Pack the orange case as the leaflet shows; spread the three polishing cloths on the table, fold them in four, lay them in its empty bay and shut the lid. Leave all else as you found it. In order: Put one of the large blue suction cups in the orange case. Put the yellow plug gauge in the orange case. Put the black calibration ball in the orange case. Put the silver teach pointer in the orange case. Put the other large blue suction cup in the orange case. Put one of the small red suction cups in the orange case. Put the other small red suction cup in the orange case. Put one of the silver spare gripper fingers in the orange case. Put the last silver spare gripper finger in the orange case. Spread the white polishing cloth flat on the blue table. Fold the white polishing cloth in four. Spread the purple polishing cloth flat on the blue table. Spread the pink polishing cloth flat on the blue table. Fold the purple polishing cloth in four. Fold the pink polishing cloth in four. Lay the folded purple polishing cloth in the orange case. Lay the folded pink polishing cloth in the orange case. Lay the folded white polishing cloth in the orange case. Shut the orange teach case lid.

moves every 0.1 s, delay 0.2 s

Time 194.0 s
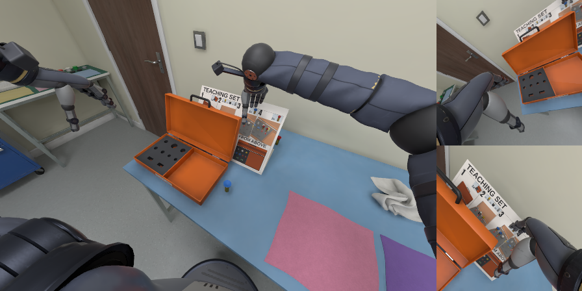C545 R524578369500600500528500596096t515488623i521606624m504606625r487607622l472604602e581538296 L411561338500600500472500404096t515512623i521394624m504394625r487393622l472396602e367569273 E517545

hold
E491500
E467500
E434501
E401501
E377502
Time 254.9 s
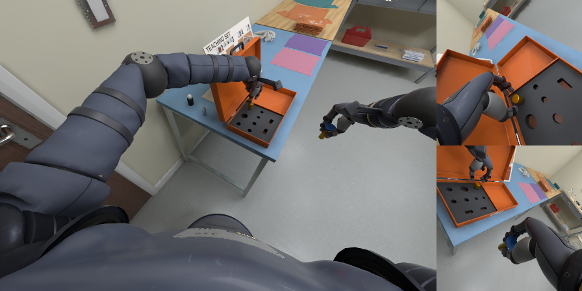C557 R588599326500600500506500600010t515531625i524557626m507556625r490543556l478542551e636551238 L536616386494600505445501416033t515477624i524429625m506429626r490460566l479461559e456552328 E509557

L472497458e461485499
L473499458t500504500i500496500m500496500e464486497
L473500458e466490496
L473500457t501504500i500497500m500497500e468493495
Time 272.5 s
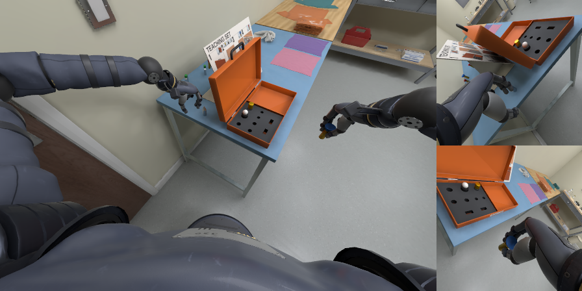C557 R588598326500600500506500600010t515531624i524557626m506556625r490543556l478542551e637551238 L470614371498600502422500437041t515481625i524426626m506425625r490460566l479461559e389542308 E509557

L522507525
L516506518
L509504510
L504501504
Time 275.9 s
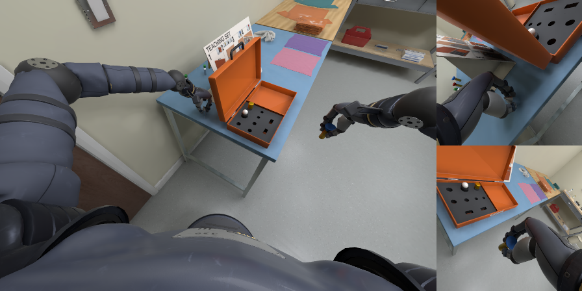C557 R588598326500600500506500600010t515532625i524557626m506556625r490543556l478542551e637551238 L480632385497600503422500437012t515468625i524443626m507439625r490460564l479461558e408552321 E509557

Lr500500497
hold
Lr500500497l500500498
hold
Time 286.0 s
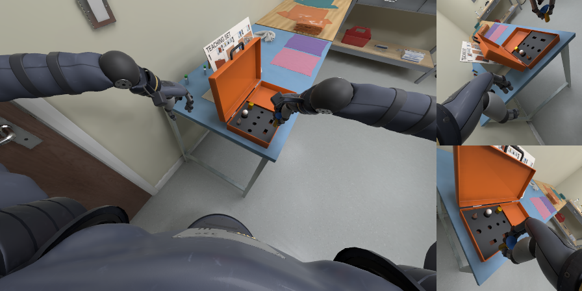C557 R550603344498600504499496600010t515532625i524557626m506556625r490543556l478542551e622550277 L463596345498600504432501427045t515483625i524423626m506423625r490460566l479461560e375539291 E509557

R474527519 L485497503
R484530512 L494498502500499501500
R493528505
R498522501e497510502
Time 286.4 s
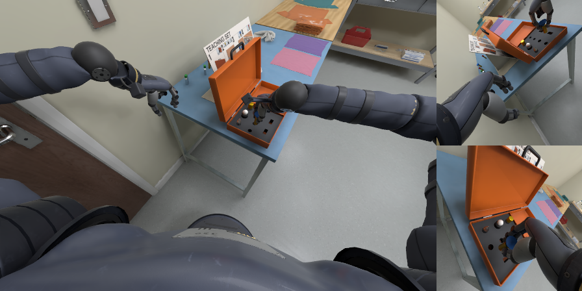C558 R536613353498600504499496600010t515532625i524557626m506556625r490543556l478542551e610555291 L452593347497600503434500425046t515483625i524423626m506423625r490460566l479461560e370541283 E509557

R500514500e500505500
Re500501500
R500501500500499500500
hold
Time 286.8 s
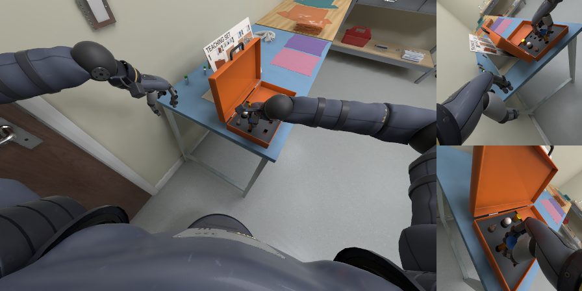C557 R534623355497600504499496600010t515532625i524557626m506556625r490543556l478542551e607560293 L452593347496600504435500424046t515483625i524423626m506423625r490460566l479461560e370541283 E509557

hold
hold
R500501500
R499503500
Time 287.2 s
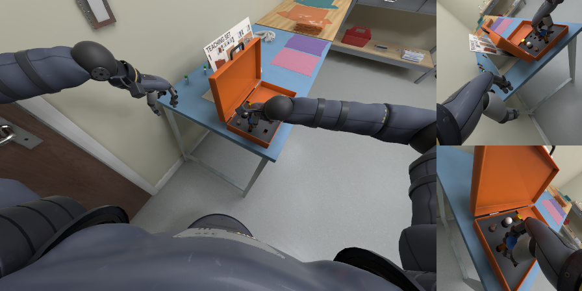C557 R534623355497600504498496600010t515532625i524557626m506556625r490543556l478542551e608560293 L452593347496600504434500424046t515483625i524423626m506423625r490460566l479461560e370541283 E509557

R500504500
R500504500
R501504500
R500503500
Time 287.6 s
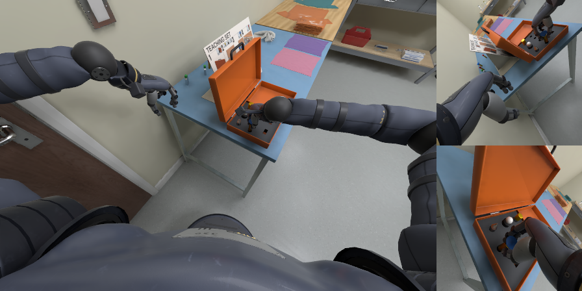C557 R534624355497600504498496600010t515532625i524557626m506556625r490543556l478542551e608560293 L452594347496600503434500424046t515483625i524423626m506423625r490460566l479461560e371541283 E509557

hold
hold
R500500500
Rt501511497m500499500
hold
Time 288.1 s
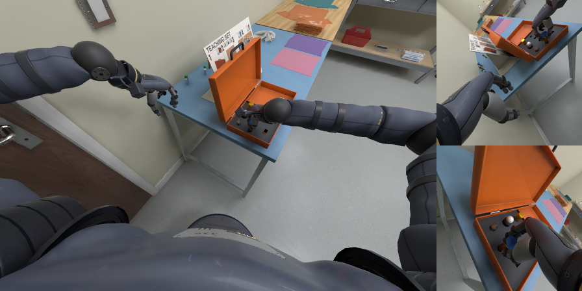C557 R534625355497600504498496600010t515532625i524557626m506556625r490543556l478542551e607561293 L452594347496600503434500424046t515483625i524423626m506423625r490460566l479461560e370541283 E509557

hold
R500500499
R500501499
R500502499
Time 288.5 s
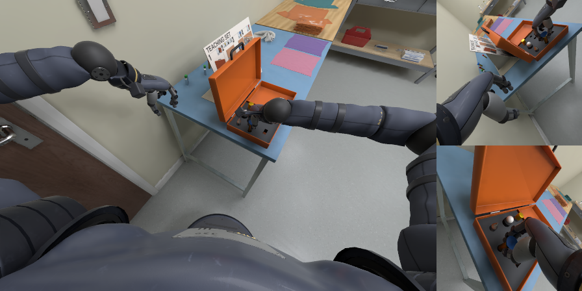C557 R534625355497600504498496600010t514532625i524557626m506556626r490543556l478542551e607561293 L452593347496600503434500424046t515483625i524423626m506423625r490460566l479461560e370541283 E509557

R500503500
R500504500
R500504500
R500504500
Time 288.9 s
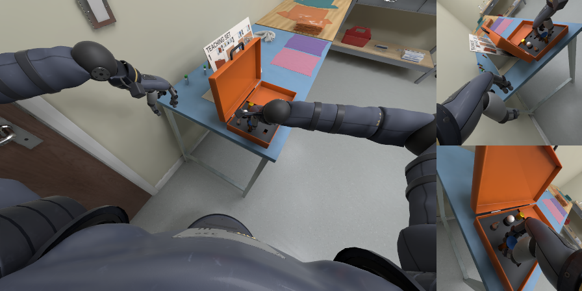C557 R534627355497600504498496600010t514532625i524557626m506556626r490543556l478542551e607562293 L452593347496600504434500424046t515483625i524423626m506423625r490460566l479461560e370541283 E509557

R500504500t503511497m500498499
R500504499
R500504499
R500504500
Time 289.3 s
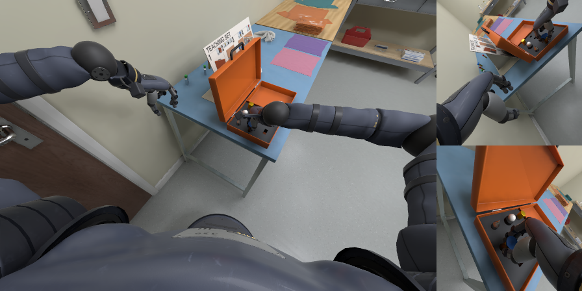C557 R534628355497600504498496600010t514532625i524557626m506556625r490543556l478542551e607563293 L452593347496600504434500424046t515483625i524423626m506423625r490460566l479461560e370541283 E509557

R500504500
hold
hold
hold
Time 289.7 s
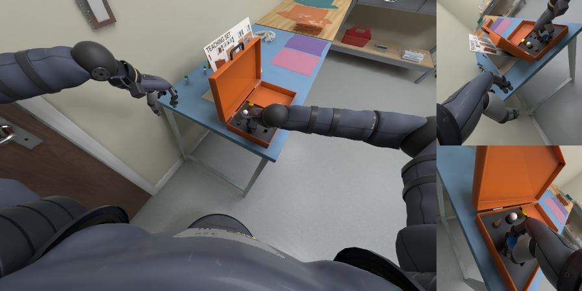C557 R534630355497600504498496600010t514532625i524557626m506556625r490543556l478542551e607564293 L452593347496600504434500424046t515483625i524423626m506423625r490460566l479461560e370541283 E509557

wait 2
R500500500t502505499i499496499m500499500
Rt500499500i500499500m500499500
Rt500498500i500501500m500502500
Rt500497500i500503500m500503500
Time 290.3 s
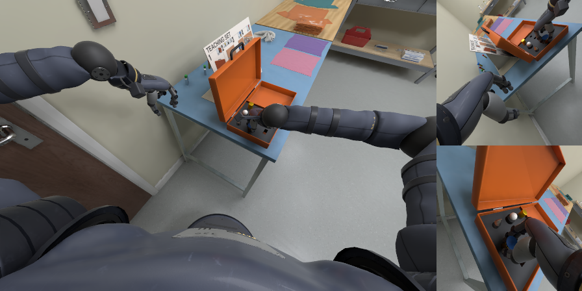C557 R534630355497600504498496600011t514531625i524558626m506556626r490543556l478542551e607564293 L452593347496600503434500424046t515483625i524423626m506423625r490460566l479461560e370541283 E509557

Rt500497500i500504500m500505500
Rt500494500i500510500m500509500r500499502l500499501
Rt501490500i500514500m500514500r500497503l500500503
Rt501493500i500511500r500498506l500499503
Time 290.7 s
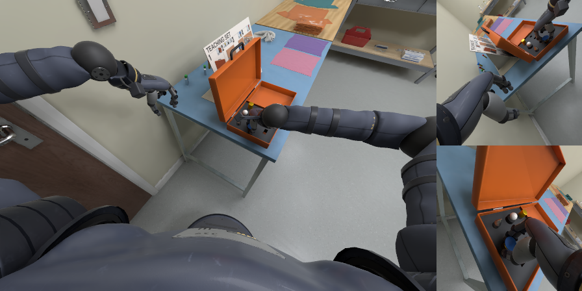C557 R534630355497600504498496600018t514528625i524561626m506560626r490543556l478542551e607564293 L452593347496600504434500424046t515483625i524423626m506423625r490460566l479461560e370541283 E509557

Ri500506499r500499504l501498506
hold
Rt501498500r500500502l500500503
Rr500500502l500500502
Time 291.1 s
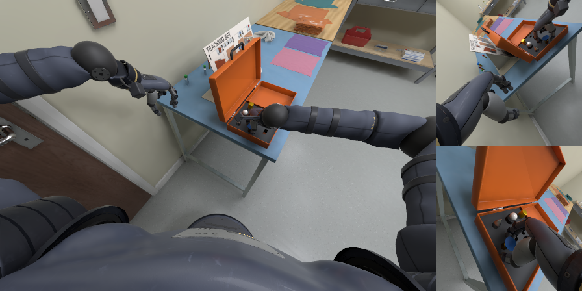C557 R534630355497600504498496600037t514521625i524573626m506573626r490541561l478540556e607564293 L452594347496600503434500424046t515483625i524423626m506423625r490460566l479461560e370541283 E509557

Rr500500502
Rt501497500r500500502
Rr500500502
Rr500500502
hold
Rt501497500
Rt501496500
hold
Rt502496500
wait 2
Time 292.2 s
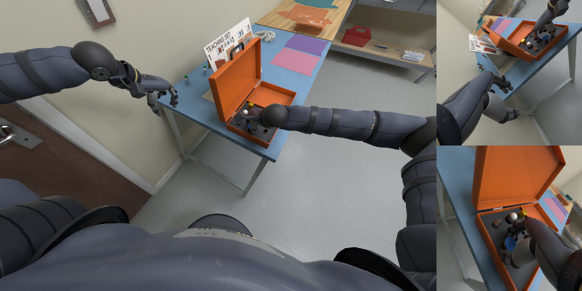C558 R534630355497600504498496600038t515521624i524573625m506573626r490540566l478539559e607564293 L452594347496600503434500424046t515483625i524423626m506423625r490460566l479461560e370541283 E509557

R499493499t502496501 L497497500500498500500
R499485499 L495493502500496500500
R499474499t502495501 L491487504500493499500
R501468499t499500500i500501500m501502500 L488484505500490499500
R504464496500495500500 L486480507500488500500
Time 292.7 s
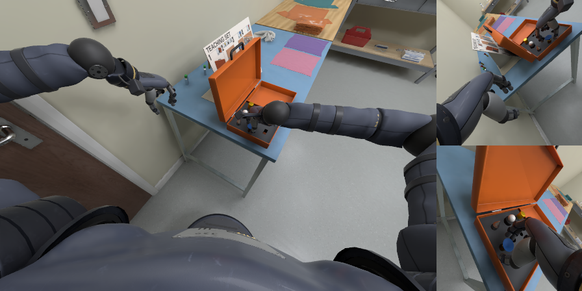C557 R534626355497600504498496600041t516518624i524573625m506573626r490540566l478539559e607562293 L450592348496600503438500422046t515483625i524423626m506423625r490460566l479461560e370541283 E509557

R506466492499490500500t499501500i500502500m500503500 L484476509500486500500
R508476489499486499500t499500500 L484474509500485500500
R509487487499484499500t500498500i500503500m500502500 L483474509500484500500
R509493487499483499500 L483475509499484500500
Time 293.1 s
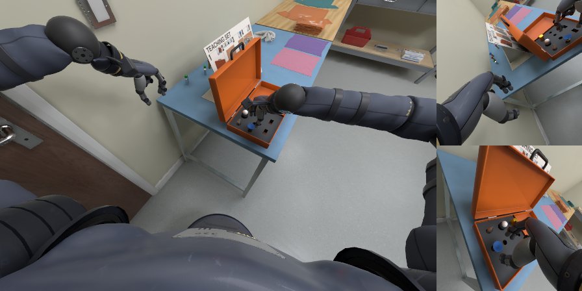C557 R535612353497600503488496599043t515518624i524575625m506576626r490540566l478539559e611555291 L444583351497600503453501412046t515483625i524423626m506423625r490460566l479461560e369540281 E509557

R509494487499482499500t500497500i500503500m500502500 L483475510499485499500
R509494487499482499500 L483475509500485499500e502490499
R509493487499483499500t500498500i500502500m500502500 L483476509500485500500
R508493488499485499500 L483475509500485500500
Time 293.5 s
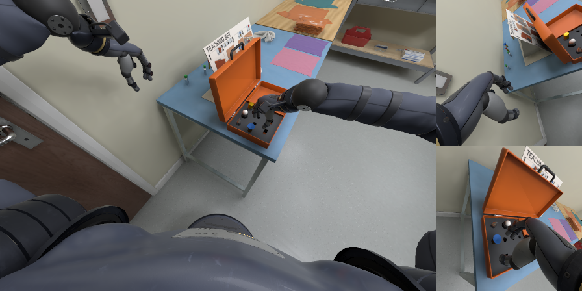C557 R539609347499600502463498593048t515515624i524578625m506578626r490540566l478539559e618551283 L436572355497600501475500403046t515483625i524423626m506423625r490460566l479461560e370537280 E509557

R507495490499487500500t500499500i500502500m500502500 L483476509500485500500
R505497492499490500500t500499500 L485478508500487500500
R504498495499494500500 L487482506499489500500
R502499497500497500500 L491486505500492500500
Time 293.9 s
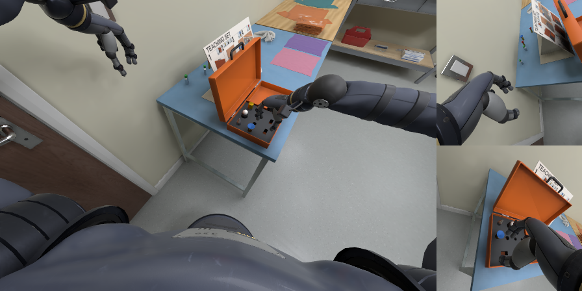C557 R543606342499600500444499583051t515514624i524580625m506580626r490540566l478539559e622550277 L429561359498600501497500400046t515483625i524423626m506423625r490460566l479461560e371533281 E509557

R501499499500499500500 L494490504500494500500
L496495502
L498498500500499500500
hold
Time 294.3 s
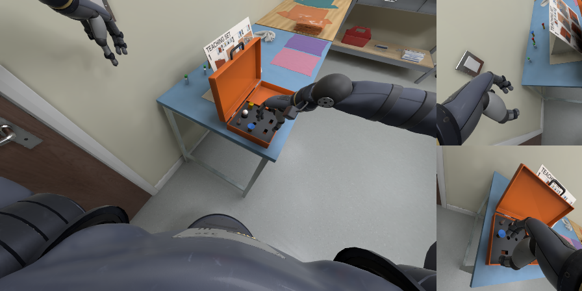C557 R543606341499600500441500581052t515514624i524581625m506580626r490540566l478539559e624549275 L425556361498600500508500400046t515483625i524423626m506423625r490460566l479461560e372531282 E509557

hold
L501500500
hold
B500500499
B501500495
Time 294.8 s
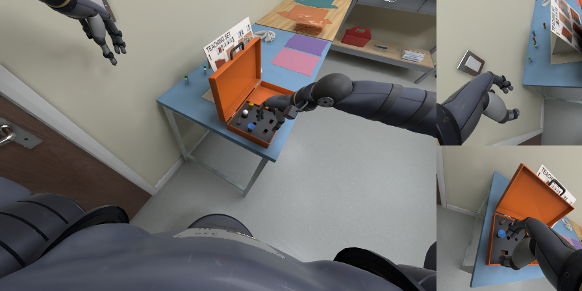C557 R543606341499600500441500581052t515514624i524581625m506580626r490540566l478539559e624549276 L425556361498600500508500400046t515483625i524423626m506423625r490460566l479461560e372530282 E509557

B503500489
B504500483
B505500477
B506500471
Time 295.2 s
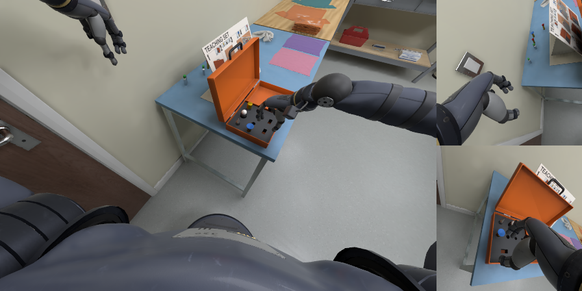C557 R543606341500600500441500581052t515514624i524581625m506580626r490540566l478539559e624549276 L425556361498600500508500400046t515483625i524423626m506423625r490460566l479461560e373530282 E509557

L501500500 B507500466
B509500461
R501500500 B510500456
L501500501 B511499451
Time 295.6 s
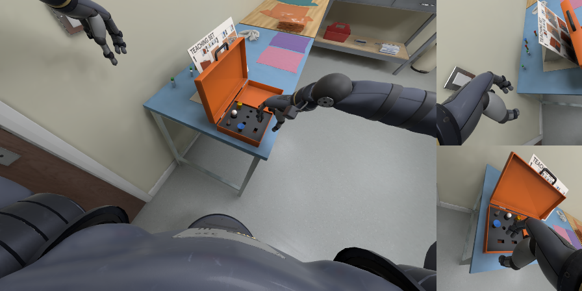C557 R543606341499600500441500581052t515514624i524581625m506580626r490540566l478539559e624549276 L426556361498600500508500400046t515483625i524423626m506423625r490460566l479461560e373530282 E509557

B512499446
R501500499 B513499442
B514499438
L501500500 B515499434
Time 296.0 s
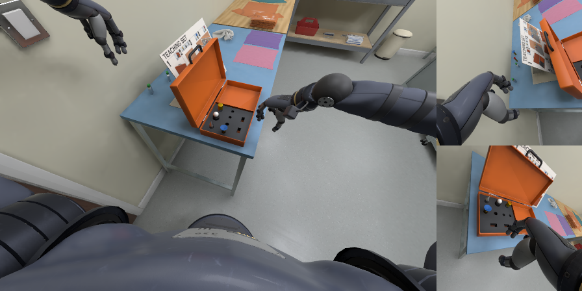C557 R544606341499600500441500581052t515514624i524581625m506580626r490540566l478539559e624549275 L426556361498600500508500400046t515483625i524423626m506423625r490460566l479461560e373530282 E509557

B516499430
B517499426
B517499423
B518499421
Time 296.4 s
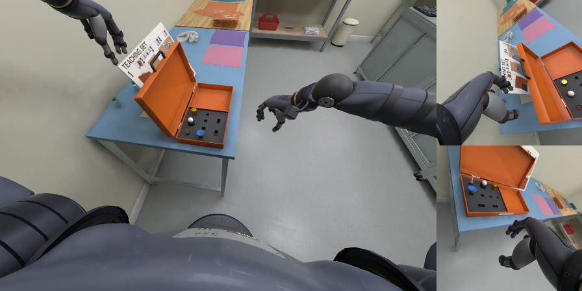C557 R544606341499600500441500581052t515514624i524581625m506580626r490540566l478539559e624549275 L426556361498600500508500400046t515483625i524423626m506423625r490460566l479461560e373530282 E509557

R501500499 B518498419
B519498416
B519498415
L501499500 B519498415
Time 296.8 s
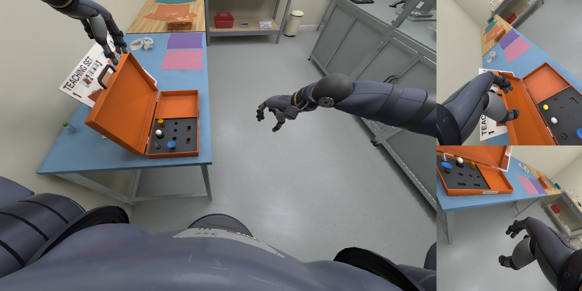C557 R544606341499600500441500581052t515514624i524581625m506580626r490540566l478539559e624549275 L426556361498600500508500400046t515483625i524423626m506423625r490460566l479461560e373530282 E509557

B519498414
B520498413
B520498413
L501500500 B519498414
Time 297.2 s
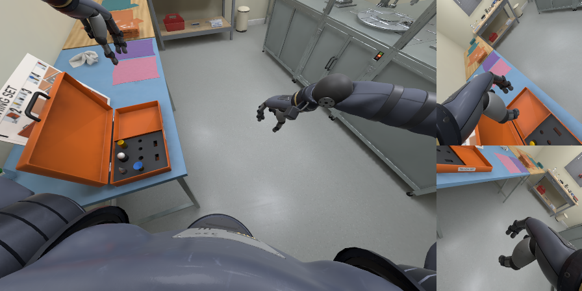C558 R544606341499600500441500581052t515514624i524581625m506580626r490540566l478539559e624549275 L426556361498600500508500400046t515483625i524423626m506423625r490460566l479461560e373530282 E509557

B519498415
B519498415
B519498417
B518498419
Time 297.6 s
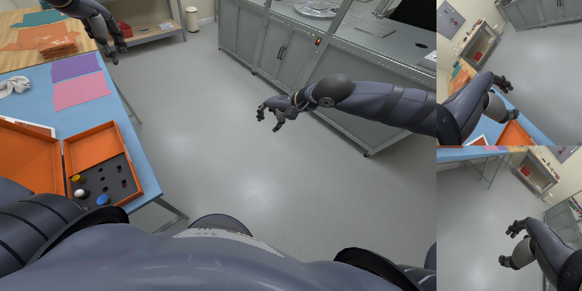C558 R544606341499600500441500581052t515514624i524581625m506580626r490540566l478539559e624549275 L426556361498600500508500400046t515483625i524423626m506423625r490460566l479461560e373530282 E509557

B518498421
B517498423
B516498427
B515498430
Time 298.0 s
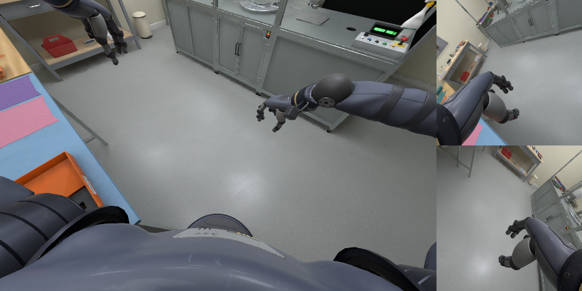C558 R544606341499600500441500581052t515514624i524581625m506580626r490540566l478539559e624549275 L426556361498600500508500400046t515483625i524423626m506423625r490460566l479461560e373530282 E509557

B515498433
L499500499 B514498437
B513498442
R499499500 B512498446
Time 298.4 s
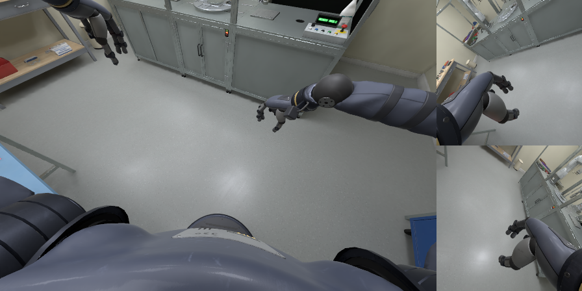C557 R544606341499600500441500581052t515514624i524581625m506580626r490540566l478539559e624549275 L426556361498600500508500400046t515483625i524423626m506423625r490460566l479461560e373530283 E509557

B511499450
B510499455
B509499460
L499499499 B507499465
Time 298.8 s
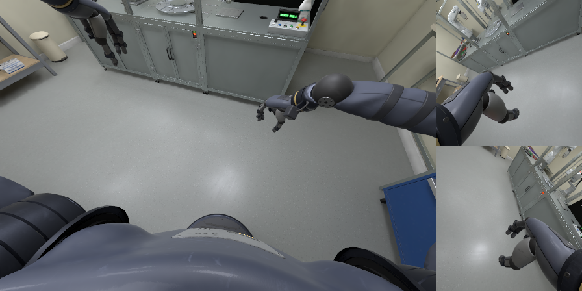C558 R543606341499600500441500581052t515514624i524581625m506580626r490540566l478539559e624549275 L426556361498600500508500400046t515483625i524423626m506423625r490460566l479461560e373530282 E509557

B506499470
B505499475
R499500500 B504499481
B502499487
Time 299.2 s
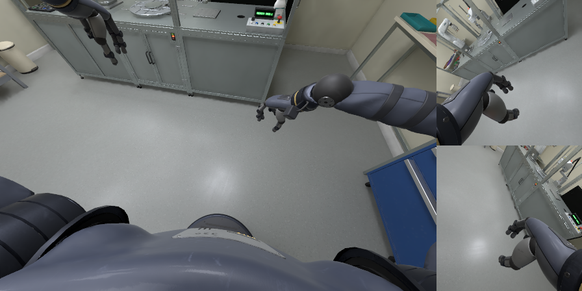C558 R543606341499600500441500581052t515514624i524581625m506580626r490540566l478539559e624549275 L426556361498600500508500400046t515483625i524423626m506423625r490460566l479461560e372530282 E509557

L498500499 B501499492
hold
L499500499
hold
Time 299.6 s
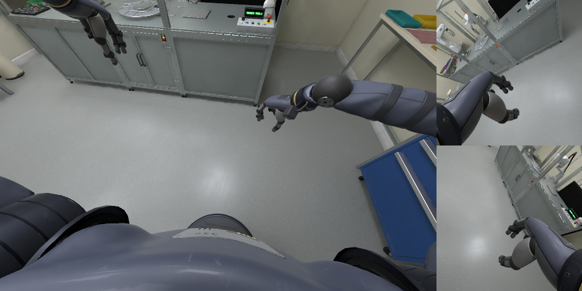C558 R543606341499600500441500581052t515514624i524581625m506580626r490540566l478539559e623549275 L425556361498600500508500400046t515483625i524423626m506423625r490460566l479461560e372530282 E509557

R500500500
hold
hold
hold
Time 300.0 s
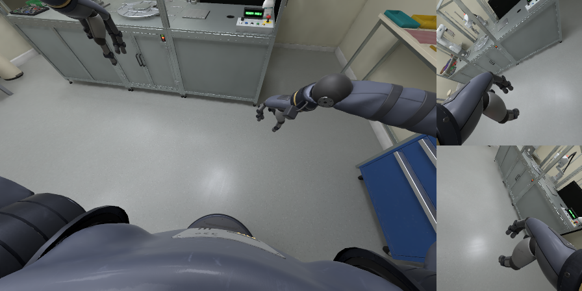C557 R543606341499600500441500581052t515514624i524581625m506580626r490540566l478539559e624549275 L425556361498600500508500400046t515483625i524423626m506423625r490460566l479461560e372530282 E509557

B499500500
B497500500
B496500500
hold
hold
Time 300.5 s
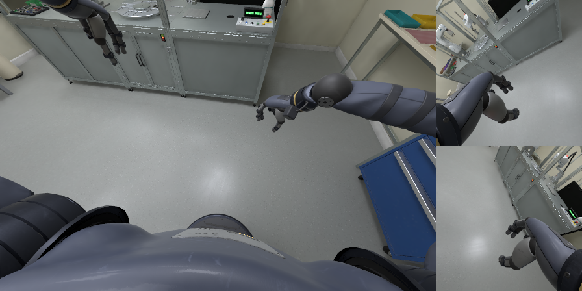C558 R543606341499600500441500581052t515514624i524581625m506580626r490540566l478539559e624549275 L425556361498600500508500400046t515483625i524423626m506423625r490460566l479461560e372530282 E509557

B499500499
B497500500
B496500500
B496500500
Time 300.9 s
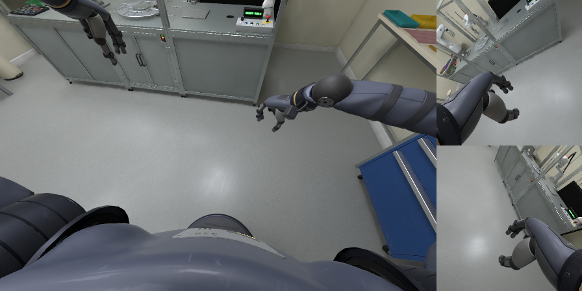C558 R543606341499600500441500581052t515514624i524581625m506580626r490540566l478539559e623549275 L425556361498600500508500400046t515483625i524423626m506423625r490460566l479461560e372530282 E509557

B495500499
B494500499
B493500499
B492500499
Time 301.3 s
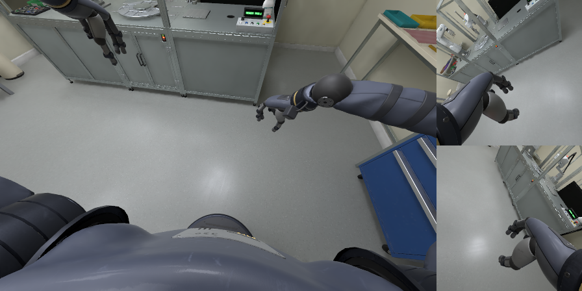C557 R543606341499600500441500581052t515514624i524581625m506580626r490540566l478539559e624549276 L425556361498600500508500400046t515483625i524423626m506423625r490460566l479461560e372530282 E509557

B491500499
B491500499
B491500499
B490500499
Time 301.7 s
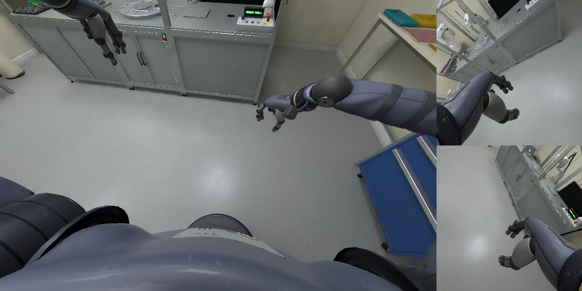C557 R543606341499600500441500581052t515514624i524581625m506580626r490540566l478539559e624549276 L425556361498600500508500400046t515483625i524423626m506423625r490460566l479461560e372530282 E509557

B490500499
B489500499
B489500500
B489500500
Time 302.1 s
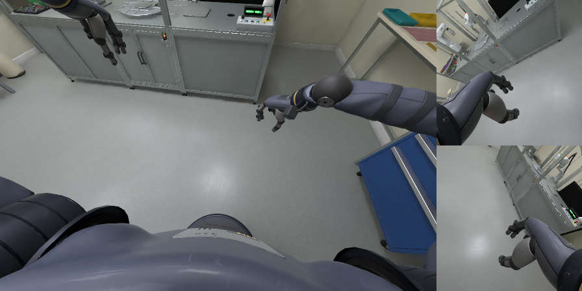C558 R543606341499600500441500581052t515514624i524581625m506580626r490540566l478539559e624549275 L425556361498600500508500400046t515483625i524423626m506423625r490460566l479461560e372530282 E509557

B489500499
B489500499
B489500500
B490500500
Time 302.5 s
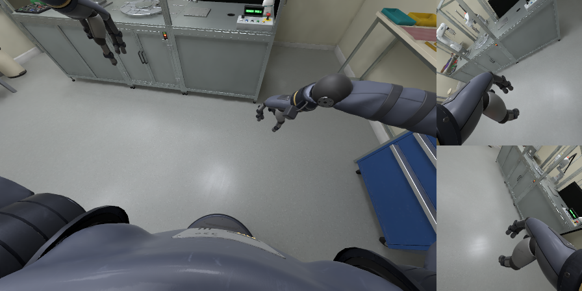C557 R543606341499600500441500581052t515514624i524581625m506580626r490540566l478539559e624549275 L425556361498600500508500400046t515483625i524423626m506423625r490460566l479461560e372530282 E509557

B490500500
B490500500
B490500500
B491500500
